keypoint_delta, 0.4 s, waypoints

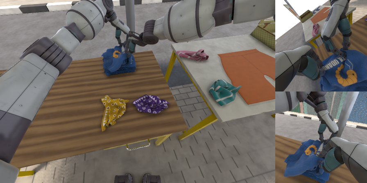R -66 468 618, -40 91 -10, -22 1 98, 0, tips 21 51 151, 31 72 154, 5 73 154. L -113 464 736, -17 98 -4, -96 -18 -21, 0, tips 25 -50 152, 28 -72 155, 6 -67 153. Base. Head 0 56. Camera 1405, 0 83 56, 100 0 0

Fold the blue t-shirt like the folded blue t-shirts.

R496508502526510510528510502t504518493i499483493m501492496 L500512502512503503513500503t500479491i501519492m500506497 B500500500
